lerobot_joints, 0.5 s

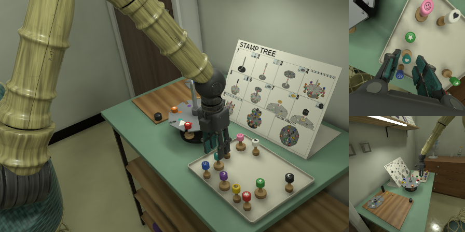R joints 153 4 -16 123 7 -31 -27, 593 -367 86, 0 0 -100, 8 -100 0, 40. Torso joints 499. Base. Camera -14 -983 779, 51 67 -54, 73 -67 -15
{"j1.pos": 153.1, "j2.pos": 4.1, "j3.pos": -15.7, "j4.pos": 122.7, "j5.pos": 6.9, "j6.pos": -30.6, "j7.pos": -26.5, "grip.pos": 36, "t1.pos": 499.0, "forward.pos": 0.0, "left.pos": 0.0, "turn_left.pos": 0.0}

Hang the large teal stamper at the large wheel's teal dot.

{"j1.pos": 151.3, "j2.pos": 4.7, "j3.pos": -15.3, "j4.pos": 122.9, "j5.pos": 6.9, "j6.pos": -28.4, "j7.pos": -26.5, "grip.pos": 36, "t1.pos": 499.1, "forward.pos": 0.0, "left.pos": 0.0, "turn_left.pos": 0.0}
